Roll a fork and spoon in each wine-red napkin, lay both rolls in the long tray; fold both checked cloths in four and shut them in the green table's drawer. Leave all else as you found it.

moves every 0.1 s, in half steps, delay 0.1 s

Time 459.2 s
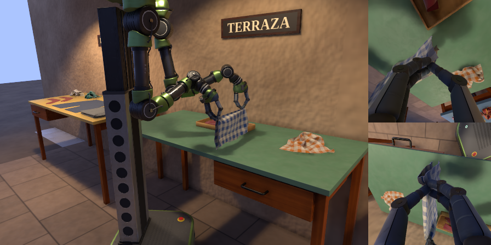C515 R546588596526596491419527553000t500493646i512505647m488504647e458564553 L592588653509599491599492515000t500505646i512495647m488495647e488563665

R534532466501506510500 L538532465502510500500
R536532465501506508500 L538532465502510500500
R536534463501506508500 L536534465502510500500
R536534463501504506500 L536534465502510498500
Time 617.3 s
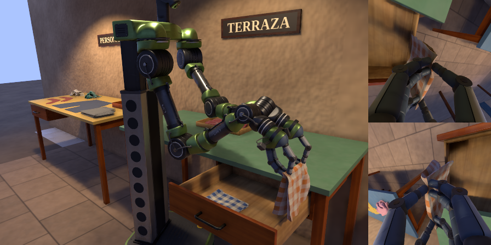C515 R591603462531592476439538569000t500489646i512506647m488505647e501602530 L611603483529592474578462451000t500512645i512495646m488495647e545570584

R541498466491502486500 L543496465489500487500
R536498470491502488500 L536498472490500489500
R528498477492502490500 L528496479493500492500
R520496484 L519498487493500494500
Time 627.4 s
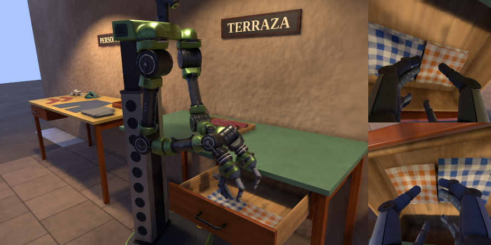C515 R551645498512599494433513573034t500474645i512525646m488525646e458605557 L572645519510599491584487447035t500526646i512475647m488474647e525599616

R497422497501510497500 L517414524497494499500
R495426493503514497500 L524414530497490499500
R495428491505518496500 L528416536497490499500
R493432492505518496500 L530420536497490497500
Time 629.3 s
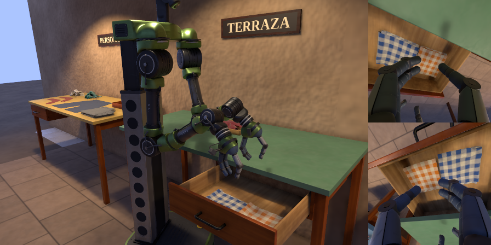C515 R550620496515599496447511584034t500474645i512525646m488525646e467607552 L580616529513599489588484456035t500526646i512475647m488474647e527599616

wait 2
R493498498502504499500 L501496508
R487498494506508500500 L504494516
R477498485511514500500 L509492531498498501500
R468498476516522498500 L511488543498496501500
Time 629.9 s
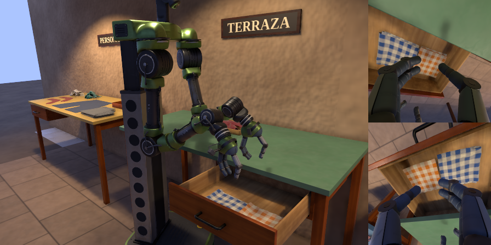C515 R549620495515599497449510585034t500474645i512525646m488525646e467607552 L581616530513599489588484456035t500526646i512475647m488474647e527599616

R458500466523530498500 L516484556498494501500
R449500461527536499500 L520482565500494500500
R446500458530538500500 L522480571500494500500
R444500457530538500500 L522480573500494500500
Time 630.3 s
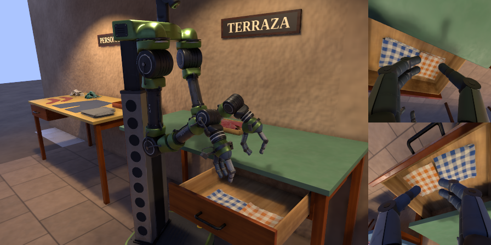C515 R542620490516598508464499593034t500474645i512525646m488525646e470607552 L583613539513598488590483459035t500526646i512475647m488474647e527601621

R444504457532538499500 L522480573500494500500
R444508459532540499500 L524482570500494500500
R445516461532540499500 L525484568500494500500
R445524461532540499500 L524486566500494500500
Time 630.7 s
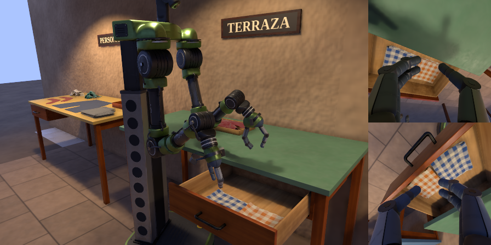C515 R533621483520596521485482597034t500474645i512525646m488525646e474607549 L587610550513598488591483462035t500526646i512475647m488474647e527603627

R446532462532538499500 L523490564498494501500
R446538464532538499500 L525492561
R448542464532538499500 L524492559500494500500
R449544465532538499500 L524492559
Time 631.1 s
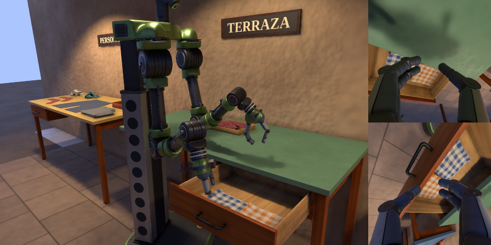C515 R525626477527590533505464593034t500474645i512525646m488525646e476607545 L591609560513598488592484465035t500526646i512475647m488474647e526604631

R449544465532538499500 L524492559500494500500
R450544467530538500500 L523492558
R456548473530536500500 L523494556499494503500
R465552481528536500500 L524492555501494502500
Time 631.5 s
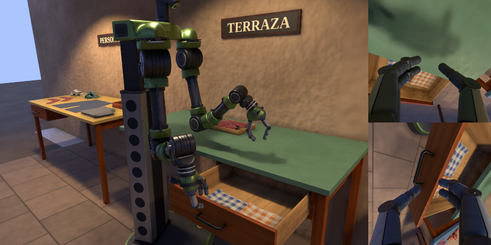C515 R517634471536583542524448582034t500474645i512525646m488525646e477607540 L595608569513598488593484467035t500526646i512475647m488474647e526605635

R478556493526532501500 L524492553500492500500
R488560502525530504500 L523494551500492500500
R498564511523526504500 L520494548498492501500
R504566516521526505500 L519494546498494501500
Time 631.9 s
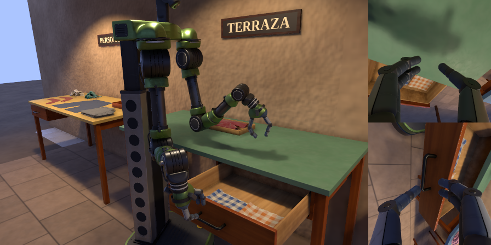C515 R514643470544576547538436567034t500474645i512525646m488525646e477607538 L599607577513598488595484471035t500526646i512475647m488474647e526605638

R506562517518524504500 L518496543498494501500
R506554515517520505500 L516496539500494500500
R505542513514516503500 L513496529
R503530509510510503500 L508496521
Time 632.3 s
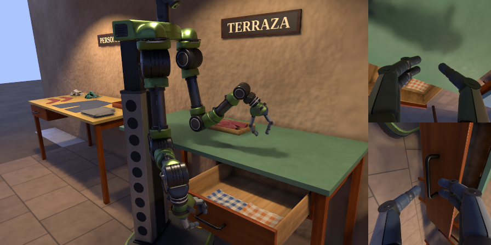C515 R515653472548572550547431554034t500474645i512525646m488525646e477607538 L602606584513598488596485475035t500526646i512475647m488474647e526606640

R502516506504506501500 L505498513500498500500
hold
hold
hold
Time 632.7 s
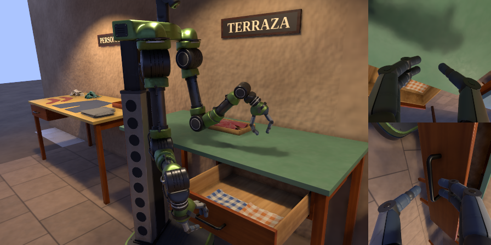C515 R516656473550571550550429550034t500474645i512525646m488525646e477607538 L603606586513598488596485476035t500526646i512475647m488474647e526606640

R501502504
R505506507
R509512514
R513516517
R516518520
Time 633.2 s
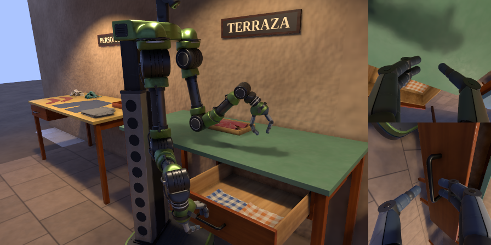C515 R516657473550571550550429551034t500474645i512525646m488525646e477607538 L603606586513599488596485476035t500526646i512475647m488474647e526606640

R518520521
R518520521
R518520519
R514518516
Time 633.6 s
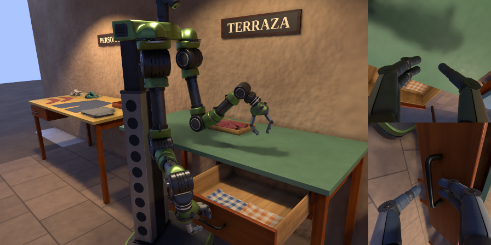C515 R519660476550571550550429551034t500474645i512525646m488525646e477607540 L603606586513599488596485476035t500526646i512475647m488474647e526606640

R511514513
hold
R502502506
hold
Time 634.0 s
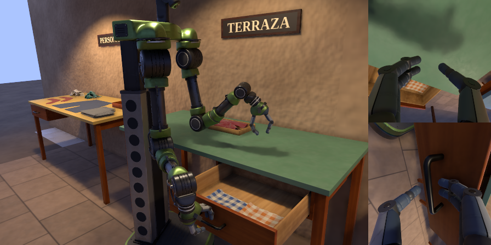C515 R521663479550571550550429551034t500474645i512525646m488525646e477607542 L603606586513599488596485476035t500526646i512475647m488474647e526606640

hold
Rt500504500i500496500m500496500
Rm500495500
Rt500504500i500496500
Rt500504500i500496500m500495500
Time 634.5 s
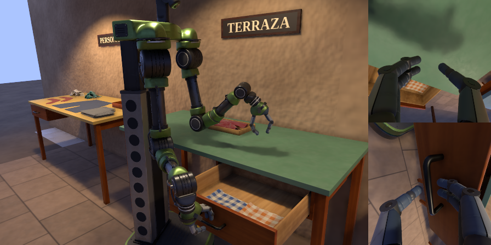C515 R521663479550571550550429551028t500477645i512522646m488522646e477607542 L603606586513599488596485476035t500526646i512475647m488474647e526606640

Rt500504500i500496500m500495500
Rt500504500i500496500m500495500
Rt500504500i500496500m500495500
Rt500504500i500496500m500495500
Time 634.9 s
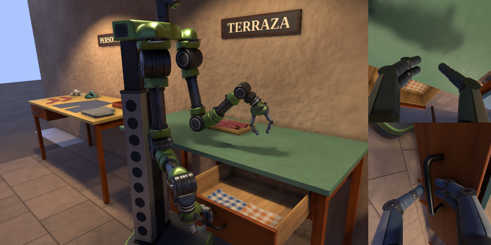C515 R521663479550571550550429551018t500482645i512518646m488516646e477607542 L603606586513599488596485476035t500526646i512475647m488474647e526606640

Rt500504500i500496500m500495500
Rt500504500i500496500m500495500
Rt500504500i500496500m500495500
Rt500504500i500496500m500495500
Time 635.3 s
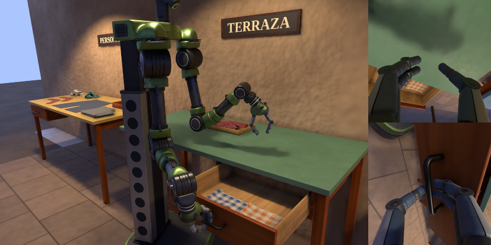C515 R521663479550571550550429551008t500486645i512513646m488511647e477607542 L603606586513599488596485476035t500526646i512475647m488474647e526606640

Rt500504500i500495500m500495500
Rt500499500i500495500m500500499
Ri500495500
Rt500504498i500498499m500496498
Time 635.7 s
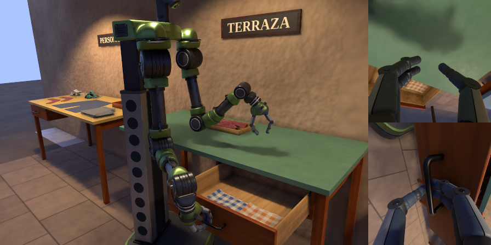C515 R522663479550571550550429551004t500488646i512509647m488509647e477607542 L603606586513599488596485476035t500526646i512475647m488474647e526606640

Rt500512496i500493497m500490497
Rt500518492i500488494m500485494
Rt500519491i500486493m500484493
hold
Rt500516492
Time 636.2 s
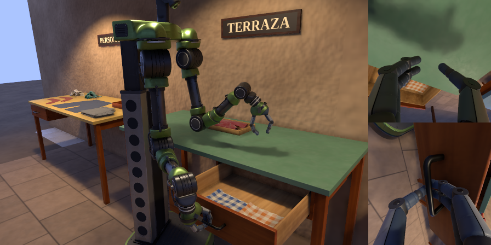C515 R522663479550571550550429550000t500492644i512506646m488506646e477607542 L604606586513599488596485476035t500526646i512475647m488474647e526606640

hold
Ri500490495
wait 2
R498492501
R501492502
R505492507
R511492513
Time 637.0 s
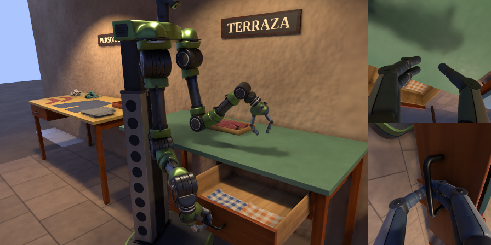C515 R522664479550571550550429550000t500493644i512504645m488503645e477607542 L604606586513599488596485476035t500526646i512475647m488474647e526606640

R521492522 L499498503
R529492532m500492496
R539492543m500493496
R546490549
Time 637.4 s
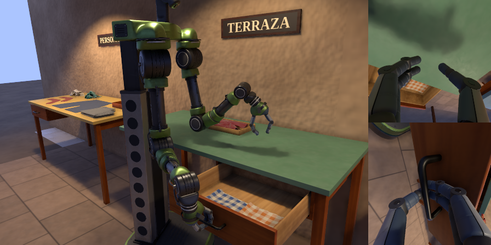C515 R524664482550571550550429550000t500492644i512500643m488499643e476607544 L603606585513599489596485476035t500526646i512475647m488474647e526606640

R552490555t500518491i500496498m500494497
R553488557
R553488557
R553488557
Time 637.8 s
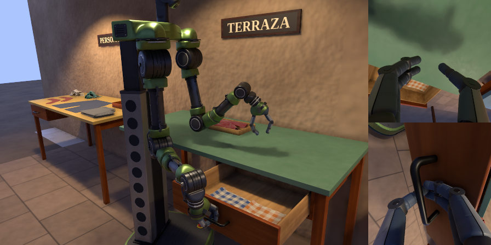C515 R531664488550570551549429550000t500490645i512497642m488497643e475607547 L603606585513599489596485476035t500526646i512475647m488474647e526606640

R555490557
R555490557
R555490557
R555490557
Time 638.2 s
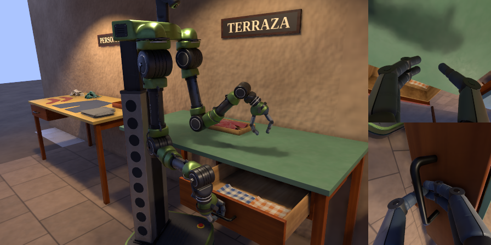C515 R539664496550570551549429550000t500490644i512497642m488497643e473607550 L603606585513599489596485476035t500526646i512475647m488474647e526606640

R555490557
R554490555
R554488555
R554488555
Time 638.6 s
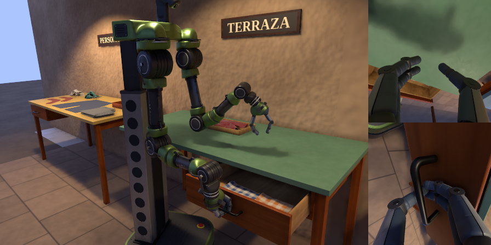C515 R546664504550570551549429550000t500490644i512497642m488497643e472607551 L603606586513599489596485476035t500526646i512475647m488474647e526606640

R555490557
R555490557
R555490557
R555490557
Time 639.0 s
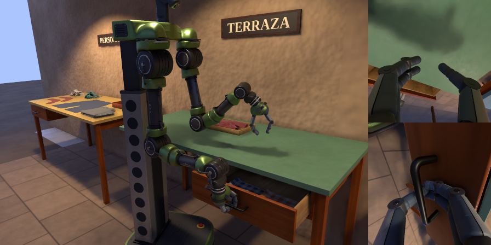C515 R554664512550570551549429550000t500490644i512497642m488497643e471607551 L603606586513599489596485476035t500526646i512475647m488474647e526606640

R555490557
R555488557
R555488557
R555488557
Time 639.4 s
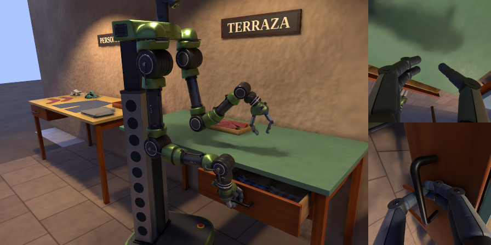C515 R562664520550570551550429550000t500490644i512497642m488497643e472607550 L603606586513599489596485476035t500526646i512475647m488474647e526606640

R555488557
R554488555
R548488549
R543488542
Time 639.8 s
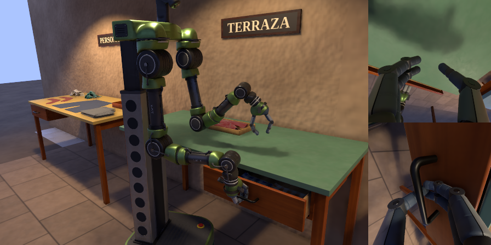C515 R569664527550570551550429550000t500490644i512497642m488497643e474607548 L603606586513599489596485476035t500526646i512475647m488474647e526606640

R535488536
R530488529
R527488526
R523488523
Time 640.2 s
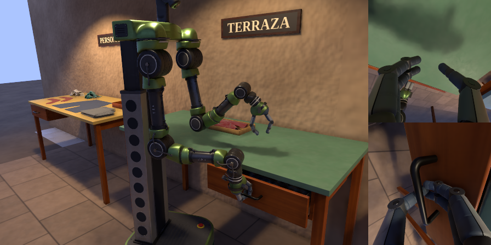C515 R574664533550570551550429550000t500490644i512497642m488497643e476607547 L603606586513599489596485476035t500526646i512475647m488474647e526606640

R523488521
R521488522
R520488520
R520488518
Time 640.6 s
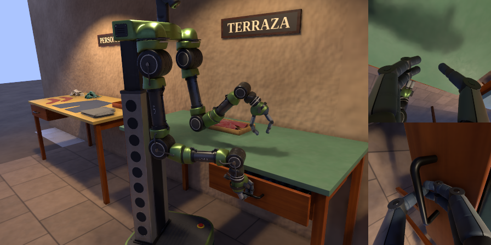C515 R576664535550570551550429550000t500490644i512497642m488497643e477607547 L603606586513599489596485476035t500526646i512475647m488474647e526606640

R517488517
R517488517
R516488515
R516490515
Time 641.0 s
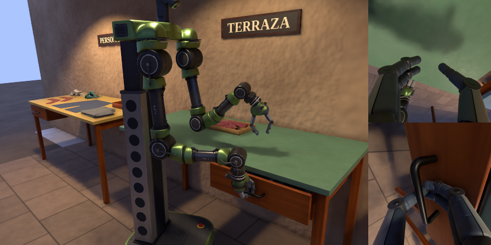C515 R578664537550570551550429550000t500490644i512497642m488497643e478607546 L603606586513599489596485476035t500526646i512475647m488474647e526606640

R514488514
R513488512
hold
hold
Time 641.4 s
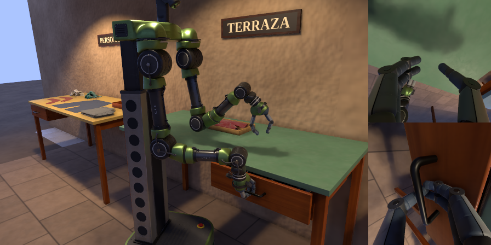C515 R579664538550570551550429550000t500490644i512497642m488497643e479607546 L603606586513599489596485476035t500526646i512475647m488474647e526606640

R510488509
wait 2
R510488509499500498500
R510488509502500495500
R510490511507500491500
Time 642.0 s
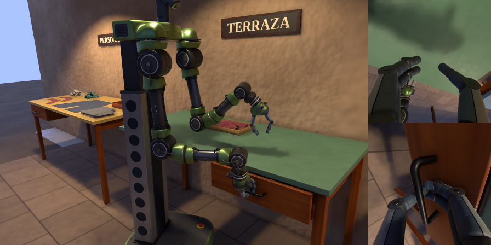C515 R579664538550570551549428549000t500490644i512497642m488497643e479607546 L603606586513599489596485476035t500526646i512475647m488474647e526606640

R513490512510500488500
R513490512512500487500
R514490514513500484500
R514490514513500484500
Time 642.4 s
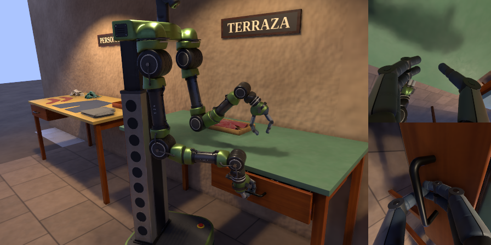C515 R580664539555563555545422544000t500491644i512495641m488495642e478607547 L603606586513599488596485476035t500526646i512475647m488474647e526606640

R514490514513500484500
R514490514512500487500
R514492514510500488500
R514492514507500491500t500517492
